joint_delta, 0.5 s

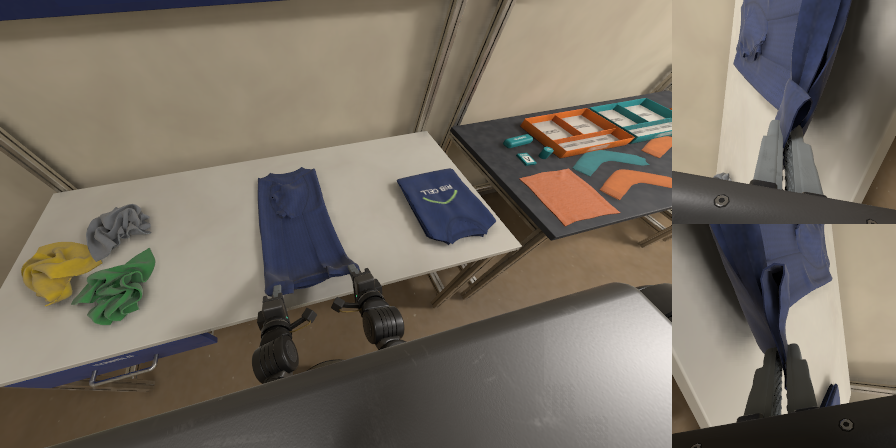R joints -25 0 -27 117 27 -27 -102, 408 -142 935, 88 5 -46, 46 1 89, 7. L joints -24 -6 -35 112 37 -22 -110, 398 80 935, 88 -3 -47, -47 0 -88, 5. Torso joints 917. Base. Head -14 54. Camera 120 -19 1603, 57 -14 -81, -25 -97 0

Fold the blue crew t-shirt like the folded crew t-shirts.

R628416507534645274314499 L666484441537741271349495
